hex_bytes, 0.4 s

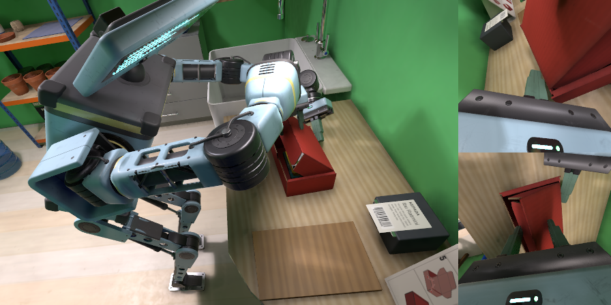R 117 516 611, 17 99 2, 98 -17 10, 51. L 220 603 645, 3 50 -87, -78 56 29, 0. Base. Camera 1460, -10 69 71, 99 14 0

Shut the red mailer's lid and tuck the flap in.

8047418FF7F87FF8128B4800800800800800800FED800800800
